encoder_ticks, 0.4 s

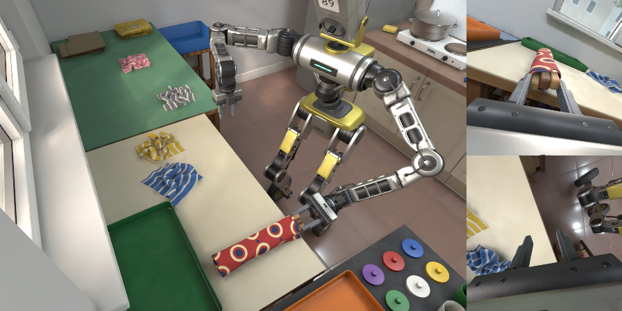R joints 92 61 -92 119 90 -89 -11, 385 -238 141, 1 0 -100, -94 35 -1, 44. L joints 44 59 -97 96 -76 -53 -25, 512 257 25, 97 -25 0, -25 -95 18, 47. Torso joints 374. Base. Camera 1061 494 919, -49 -50 -72, -72 70 0
3090,2739,1006,3401,3070,1034,1918,44,2548,2714,948,3136,1188,1447,1759,47,374,0,0,2048

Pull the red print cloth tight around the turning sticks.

3083,2687,1005,3370,3046,1042,2040,49,2551,2720,953,3167,1208,1446,1927,7,376,0,0,2048
